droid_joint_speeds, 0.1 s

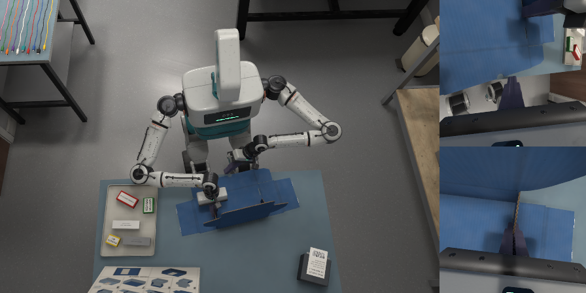R joints 65 35 -71 113 54 -95 70, 481 -129 18, 33 0 -94, -1 -100 0, 3. L joints 86 38 -102 137 62 -49 108, 297 -26 41, 10 -57 -81, -1 -82 58, 0. Torso joints 292. Base. Camera 814 -216 1654, -37 11 -92, 22 98 2

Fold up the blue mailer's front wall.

[0.00, 0.00, 0.00, 0.01, 0.00, -0.01, 0.01, 0.96, -0.29, -0.32, -0.05, -0.04, -0.50, -0.16, 0.37, 1.00, 0.000, 0.000, 0.000, 0.00]
